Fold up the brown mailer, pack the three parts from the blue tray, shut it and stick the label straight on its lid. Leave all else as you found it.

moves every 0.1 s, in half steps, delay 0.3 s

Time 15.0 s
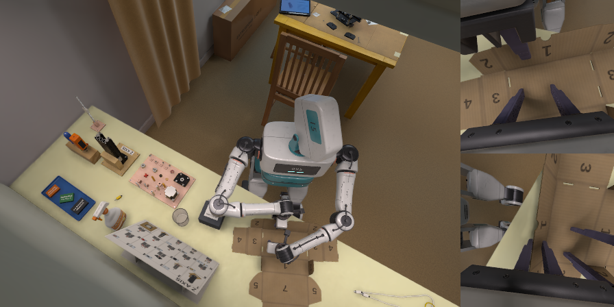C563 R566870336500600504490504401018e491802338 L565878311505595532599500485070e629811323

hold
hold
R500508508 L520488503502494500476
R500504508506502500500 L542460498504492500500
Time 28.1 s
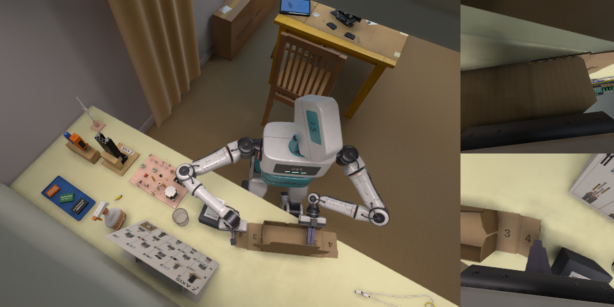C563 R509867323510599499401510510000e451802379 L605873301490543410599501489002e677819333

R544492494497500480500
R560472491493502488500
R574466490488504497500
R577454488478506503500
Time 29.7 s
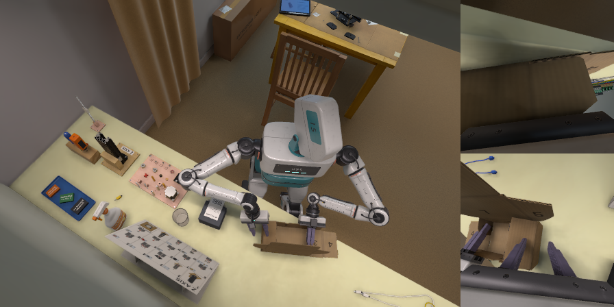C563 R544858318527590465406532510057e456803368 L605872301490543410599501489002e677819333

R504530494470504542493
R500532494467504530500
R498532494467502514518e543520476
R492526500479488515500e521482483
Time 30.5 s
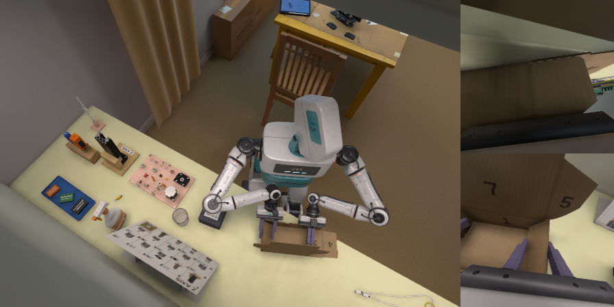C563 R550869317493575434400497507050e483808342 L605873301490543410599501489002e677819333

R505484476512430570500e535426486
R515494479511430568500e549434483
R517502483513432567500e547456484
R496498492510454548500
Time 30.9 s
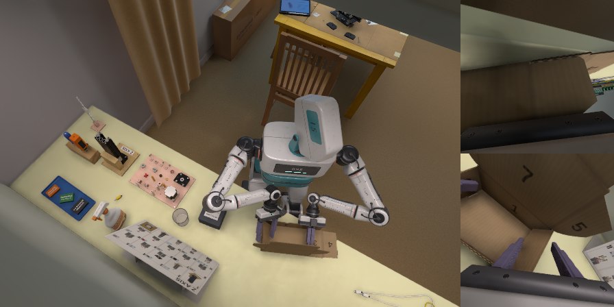C563 R548866314491574434417458464075e486792340 L605873301490543410599501489002e677819333

R466486500505480518500
R452482502
R454486502
R466508502
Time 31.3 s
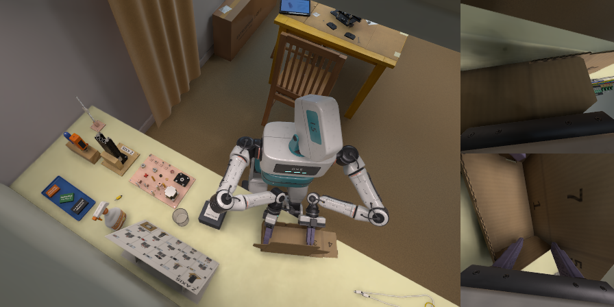C563 R551865311487574434467434432075e494782337 L605873301490543410599501490002e677820333

R476536501
R484554501
R488562503
R488556503
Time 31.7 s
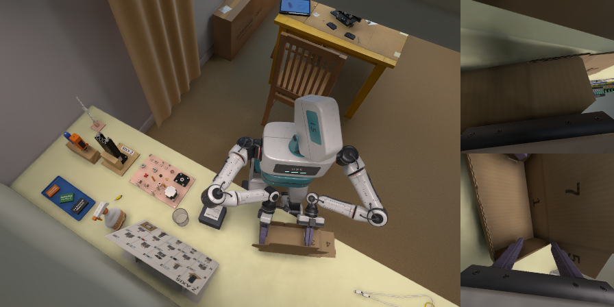C563 R545863311491574434468435431075e485780342 L603872301489543410599503489002e676820332

hold
R488548505
hold
hold
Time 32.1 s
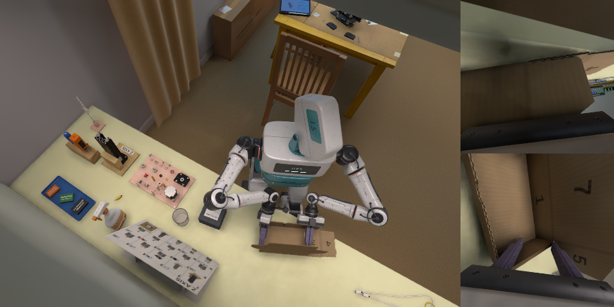C563 R545868311489571431469431434076e488785339 L603873301489543410599501488002e676820332

R500520502e508492498
R514484501514502501500e512470499
R539474510530490502500e504458508 L516508493
R561486525548472504500 L512504495
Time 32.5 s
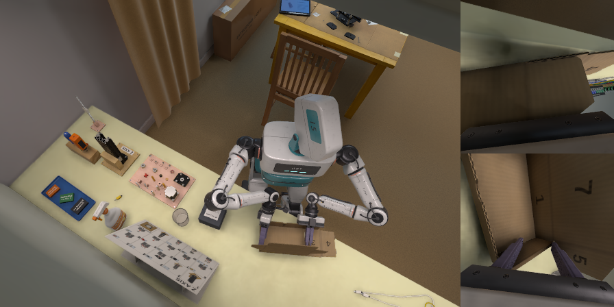C563 R545868311489571430469431435076e489786339 L603873301489543410599501488002e676820332

R549506526548472502500 L506502496
R521508513528486501500 L502502496496500498500
hold
hold
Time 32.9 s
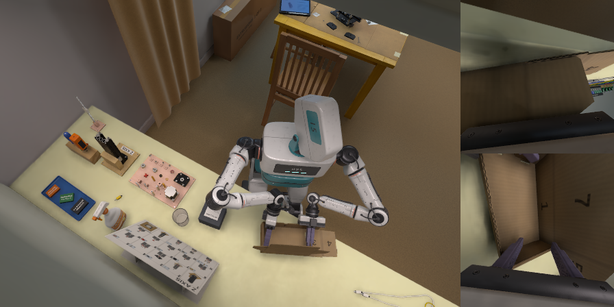C563 R553865313492583445478445420075e490778340 L605872301490543410599501490002e677820333

R500500500 L500500500500500500500
hold
hold
hold
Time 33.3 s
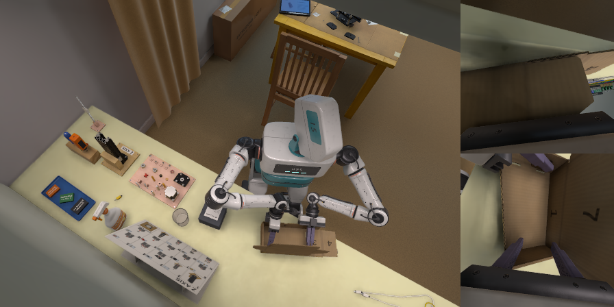C563 R555865315495589455483455412075e489777340 L605872301490542410599501490002e676820333

hold
R496524504526494499500 L502502496496494500500
R495544510552486497500 L502504496494490500500
R493548510562484495500
R493544510558484495500
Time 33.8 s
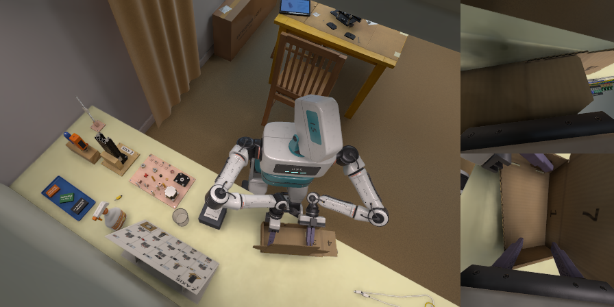C563 R555865315495589455483455412075e489777340 L605872301490543410599500490002e677820333

R478534509534490496500
R464528506
R472528503
R488530501
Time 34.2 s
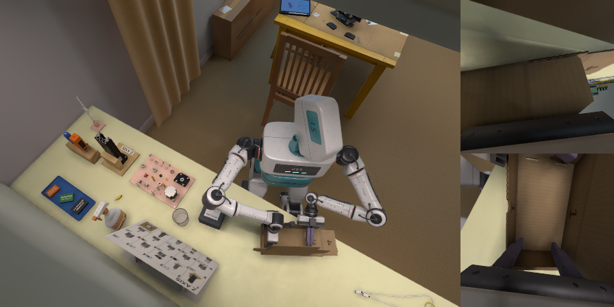C563 R554875317499600495493495400075e486784341 L605872301494542410600500493002e675821332

R492524500
hold
R492522500500502502500
hold
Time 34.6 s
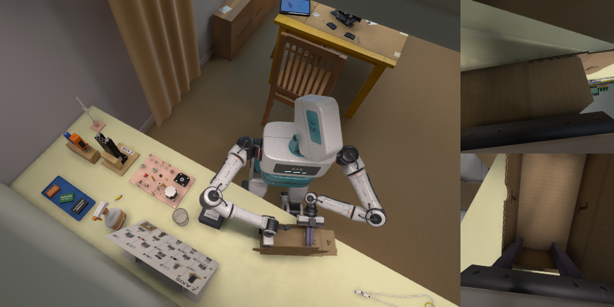C563 R550879318501600499495499400075e482787342 L605872301494543410600501493002e674821332

L500502498500500500500
hold
hold
hold
L500502498500500500500
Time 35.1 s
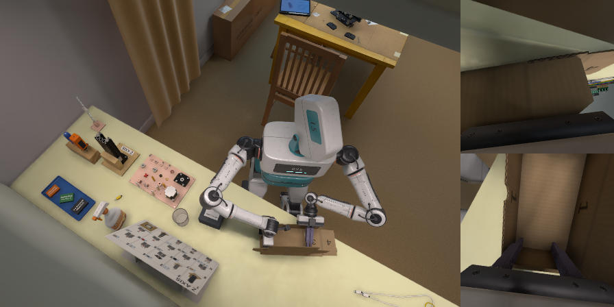C563 R550879318501600500495500400075e483787342 L605872301494543410600501493002e674821332

hold
hold
hold
L500502498500500500520
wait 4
L498502498
hold
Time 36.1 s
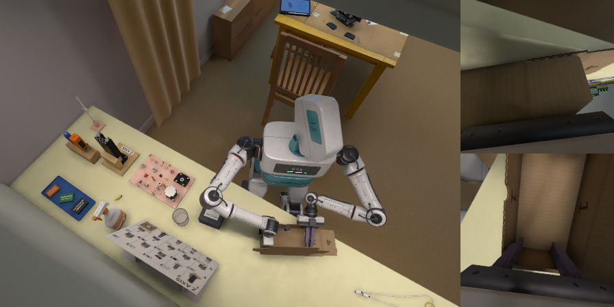C563 R550879318501600500495500400075e482787342 L605872301494544410600501493020e675821332

L500492500496496498500
L500478506494490498500
L503468514512490499500
L505466526538496498500e520464495
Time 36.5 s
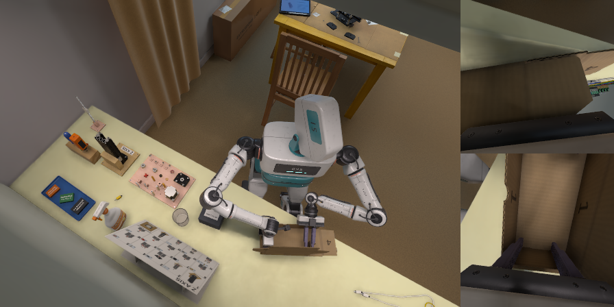C563 R550879318501600500495500400075e482787342 L605872301494544410600501493022e675821332

L508464532554500497500e532446496
L508464538558500497500e530446498
L512470545558500497500e530452502
L519478553560500497500
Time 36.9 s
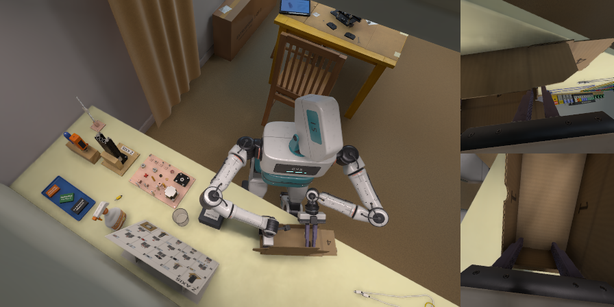C563 R550879318501600500495500400075e482787342 L606865306498558419600500498022e674819331

L525484561560500497500
L527484565560500497478
L532494578558500497500e537470518
L537510598552498499500e543472526
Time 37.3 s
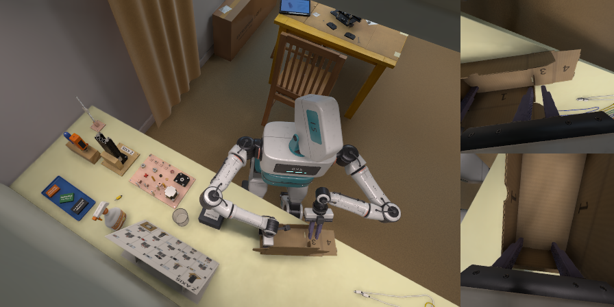C563 R550879318501600500495500400075e482787342 L609858316499587451600500498022e681808332

L532542578536498498500
L518578533
L501574480498500498500
L487536437482500501500
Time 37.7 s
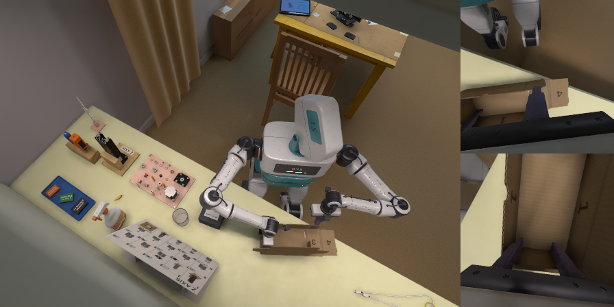C563 R550879318501600500495500400075e482787342 L616858335499599488600501498000e690802337

L466508424478500501500
L447502433478500501500
L432500453482500501500
L419500480488500501500
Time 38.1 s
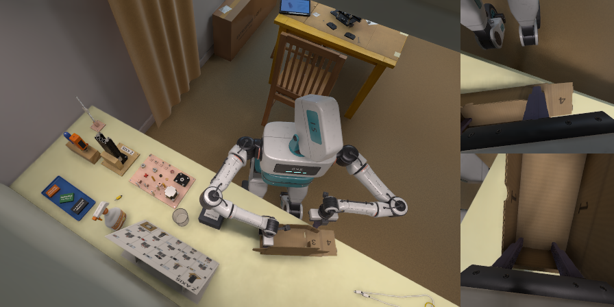C563 R550879318501600500494500400075e482787342 L615870329500599484600500498000e691809339

L426500504e422506464
L449502525502500500500e445502477
L473500525504500500500
hold
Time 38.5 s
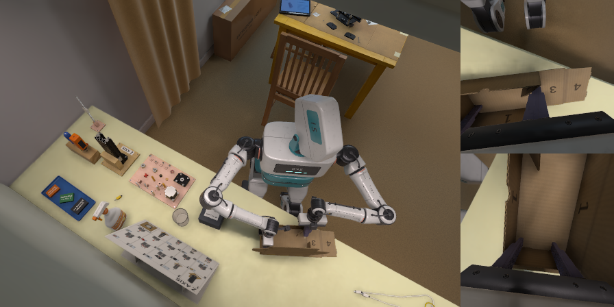C563 R549879318500600500494500400075e482787342 L600870321500596473600500498000e677811330

L522502495504500502500
L563502481508500502500
L599502475512500499500
L617502480516500499500
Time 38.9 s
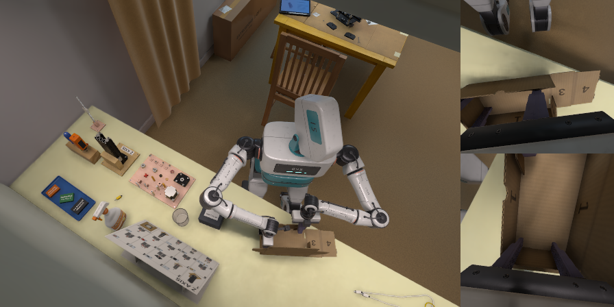C563 R549879318501600500494500400075e482787342 L595870325500597475600500498000e668811326

L615502478518500499500
L603506473516500499500
L594508467516500497500
L592508467516500497500e542480546
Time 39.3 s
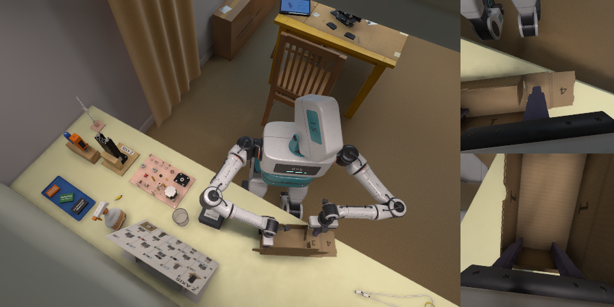C563 R549879318501600500494500400075e482787342 L618870320499599484600500498000e689809338

L589518471514500499500
L581534480508500500500
L556544489504500498500
L522540493
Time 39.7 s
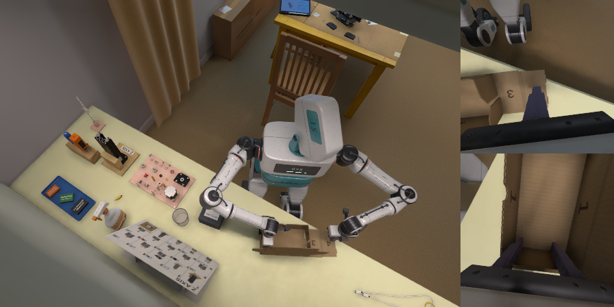C563 R549879318501600500494500400075e482787342 L639871314500600496600500498000e704805351

L492526496
L472510499
L470492502
L482478499
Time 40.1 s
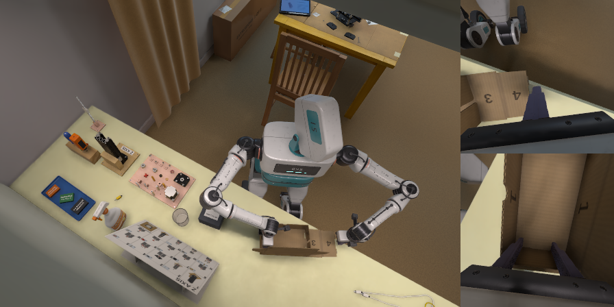C563 R549879318501600500494500400075e482787342 L648880312500600499600500498000e708806358

L480456499
L468442500
L452442500
L442452501
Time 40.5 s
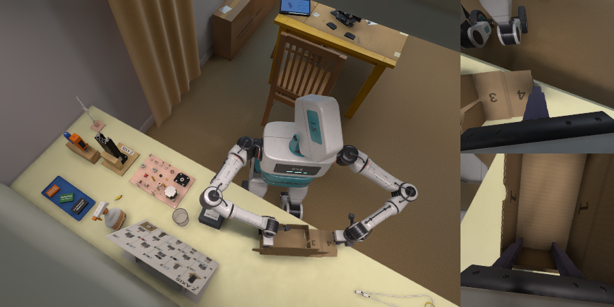C563 R549879318500600500494500400075e482787342 L645877312501600499600499498000e706806355

L450470501
L472492499e489494487
Le500492498
L496502498
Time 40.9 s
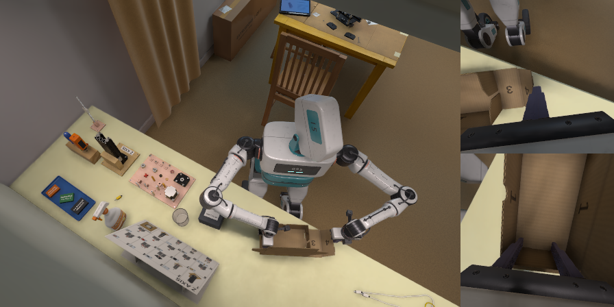C563 R549879318500600500494500400075e482787342 L637864313501600499600499498000e702804349

hold
hold
L518504497500500506500
L550506495501500516500
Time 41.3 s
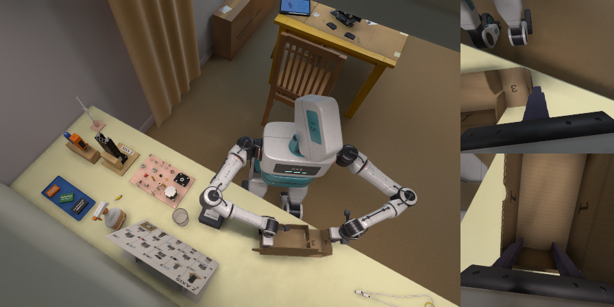C563 R549879318500600500494500400075e482787342 L635864313501600499600499498000e701803347

L562528497501500524500
L556562497501500526500
L532570496501500526500
L504556498501498524500
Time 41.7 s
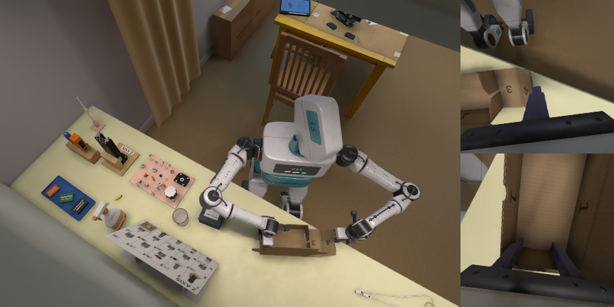C563 R549879318500600500494500400075e482787342 L641865312492600499600508498000e706803354

L478526499501500520500
L458494500501500518500
L440474499495498514500
L428468500488496507500
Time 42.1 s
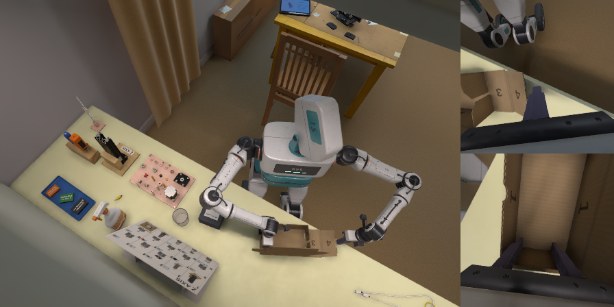C563 R549879318500600500494500400075e482787342 L646878312474596500596526498000e713804368

L418456502480494501500
L432438499472490497519
L442436499470490496500
L442444499474492495539e478494461
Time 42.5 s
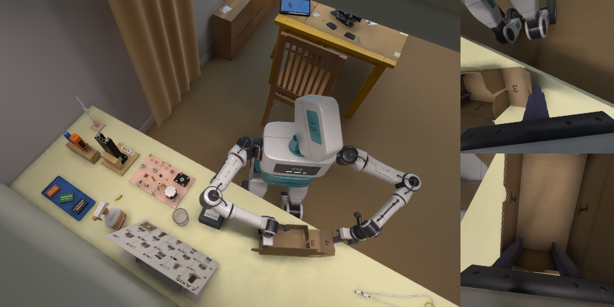C563 R549879318500600500494500400075e482787342 L633872312466594494594534498000e713805366

L444460497482494495500e469494447
L450476497492496494527
L452490496498498502500
L452502496501500512500
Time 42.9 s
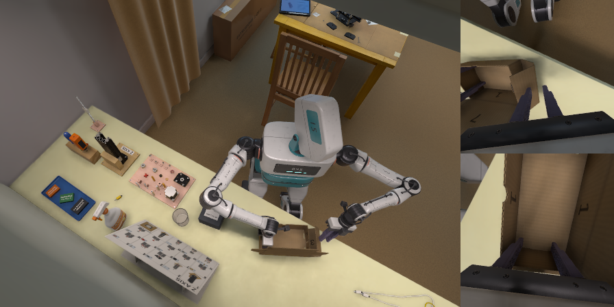C563 R549879318500600500494500400075e482787342 L620859313471591471595530498038e710804361

L450512499498500506500
L446518499494498494500
L454524498487496481500
L472526497478494469497
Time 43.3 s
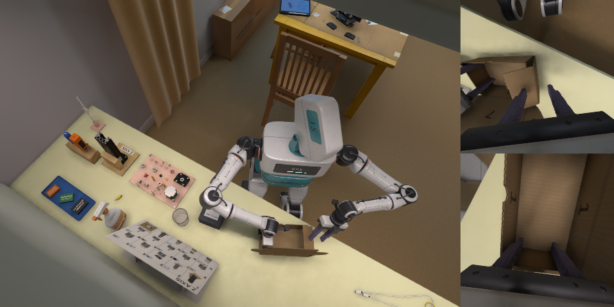C563 R549879318500600500494500400075e482787342 L609857312468590469595533498056e704805351

L484528497472496465500
L492530494466496464493e399510441
L500532494463498474500
L502534494463500488520
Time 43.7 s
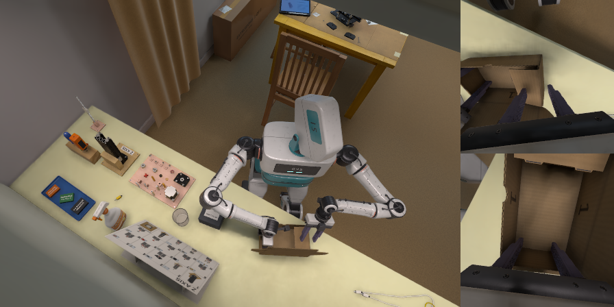C563 R549879318500600500494500400075e482787342 L601862312485589456599516498056e688809337

L508530500475510489500
L512516501489526477500
L512498493498544458500
L511484481501560440500e499426486
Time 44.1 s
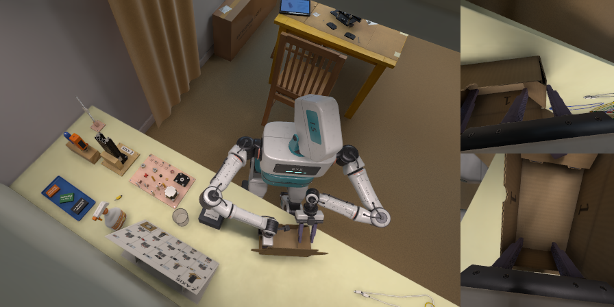C563 R549879318500600500494500400075e482787342 L601868312499575434600499497051e672813328

L503480476500568430500
L491484476502570428500
L485492479502570428500
L481500483502568430500
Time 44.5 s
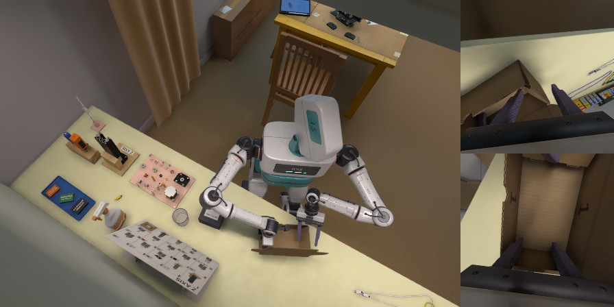C563 R549879318500600500494500400075e482787342 L603867309500573432585465462075e671806327

L501498488501550450500e478450497
L536488492501522478500
L552484495
L548488496502498496500
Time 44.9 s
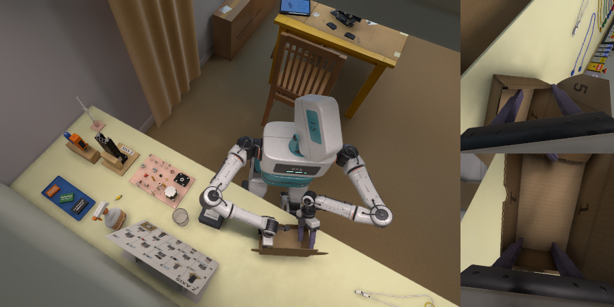C563 R549879318500600500494500400075e482787342 L599865306503574433529435430075e663792323

R488524503500502502500 L536504496
L528532497
L522554497
L516564497
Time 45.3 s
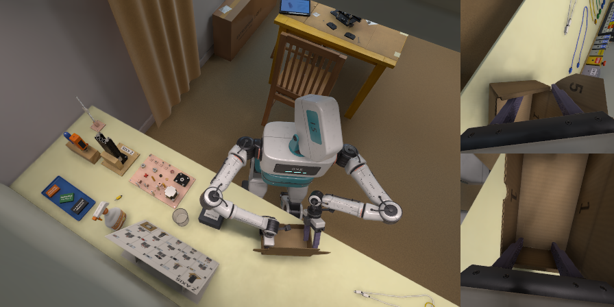C563 R551879317502600500495500400075e483787342 L605862306500574433524435428076e671786326

L516562497e480530491
L518550497e486518497
L518550497510496492497
hold
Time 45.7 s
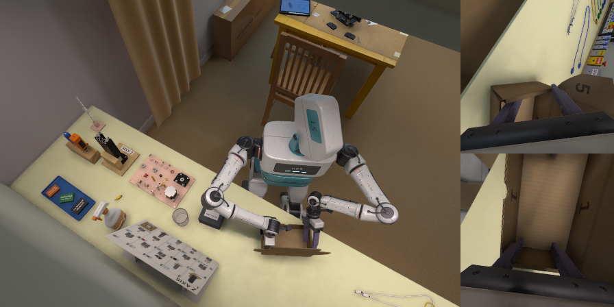C563 R551879317500600500495500400075e484787341 L605868306500572430524432430075e670791325

L516548499510496494508
hold
hold
hold
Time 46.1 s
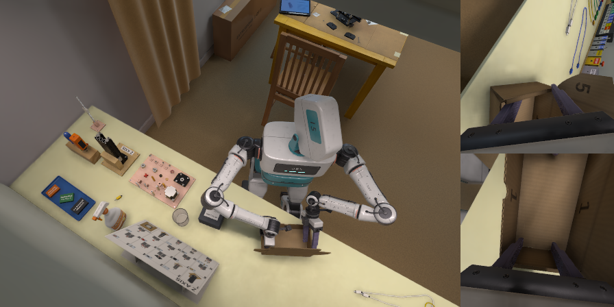C563 R551879318500600500495500400075e484788341 L605868305501571430523431431076e668791325

L516548497
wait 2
R488514501 L516530495512500495510
R492508498 L514514491512502495504
R492506502500506500500 L512508491504504496500
R494506508500512500500 L509506486502510496500
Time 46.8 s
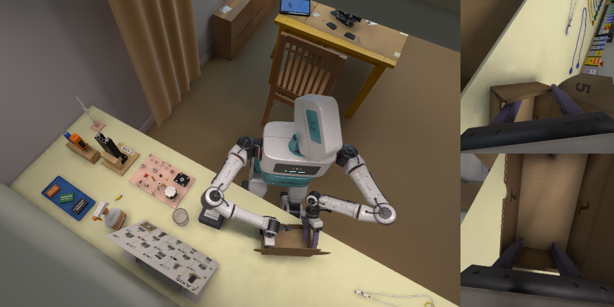C563 R551879318501600500495500400075e484788341 L605868305501571429523431431076e667791325

R495506520500522500500 L505506482502518496492
R498506530500530500500 L499506478502526494500
R500506534500534500500 L495508474502532494500e539480520
R504506538500536500500 L492508470502534494500e535476520
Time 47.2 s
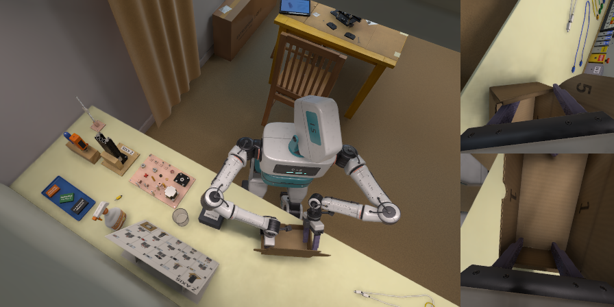C563 R551879318500600500491500400075e484787341 L605868303498574432519434427084e672789327

R506506536500536500500 L493508472500532494500
R504506532500532500500 L493508476500530494509
R501506524500524500500 L497508480500522494500
R503504516500518500500 L501506486500514494500
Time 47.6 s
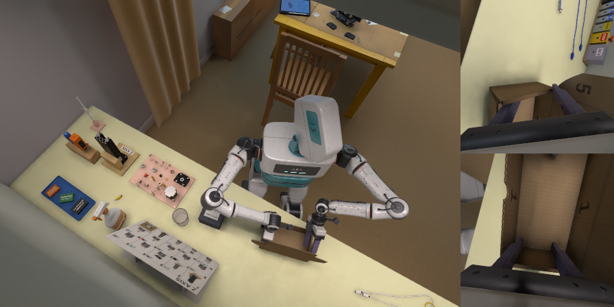C563 R553879325500600500469500405075e484787341 L601868298482574435502434425081e680786331

R512496501 L498496494
R521482487500504500486 L492482502502504492497
R519462487496502500500 L489468519517514483509
R506450498494500502500 L492462534531522474490e479416511
